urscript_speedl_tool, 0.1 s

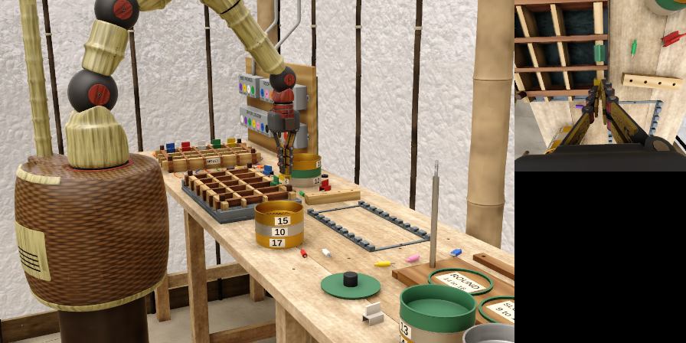R 72 477 1915, 0 100 -1, 92 0 39, 3. Base. Camera 605, -1 25 97, 100 3 0

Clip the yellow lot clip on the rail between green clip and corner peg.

speedl(in_tool([-0.003, 0.000, 0.013, 0.00, 0.00, 0.00]), a=5)
rq_move(255)
set_base([0.000, 0.000, 0.00])
